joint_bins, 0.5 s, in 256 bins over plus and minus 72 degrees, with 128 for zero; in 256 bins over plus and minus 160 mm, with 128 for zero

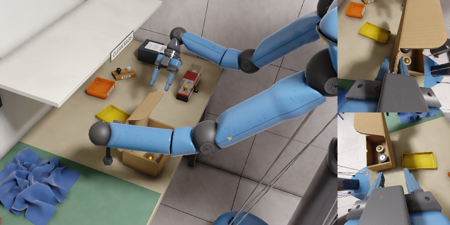R joints 8 31 65 45 -98 -89, 618 -138 189, 3 70 -71, 100 -6 -2, 56. L joints 13 36 49 48 -95 -102, 625 171 164, 2 -75 -66, -100 -2 0, 27. Torso joints 804. Base. Camera 217 1036 1085, 22 -74 -64, -93 -36 11

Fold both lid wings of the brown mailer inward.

121 137 100 128 143 113 44 134 133 116 121 129 119 0 128 128 128 128
